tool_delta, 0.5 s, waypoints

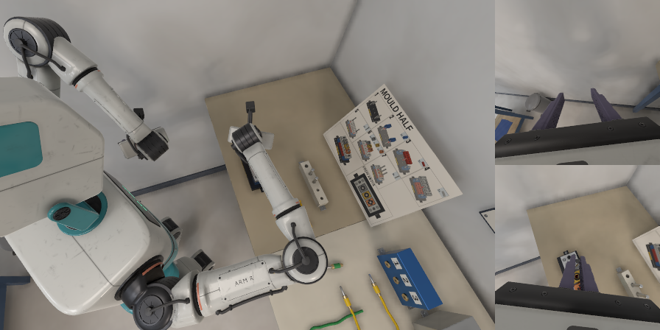R 35 728 442, 12 84 53, 98 -1 -21, 11. L -372 714 425, -53 69 49, 79 20 57, 67. Base. Camera 1780, 1 91 42, 100 -1 0

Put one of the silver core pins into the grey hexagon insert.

R495491509502500500489 L500500500500500500500 B501500500
